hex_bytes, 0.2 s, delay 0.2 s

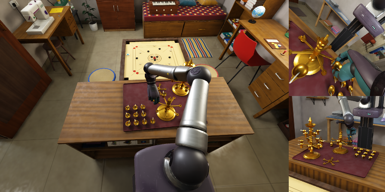R 77 771 507, 1 100 -7, 24 -7 -97, 12, tips 15 34 123, 23 62 125, 6 61 124, -10 42 56, -22 42 51. Base. Head -6 54. Camera 1713, 0 81 58, 100 0 0

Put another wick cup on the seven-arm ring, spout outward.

80F7FA8187F38167E4FFF800800800800800800800800800800800800800800800800800800800800
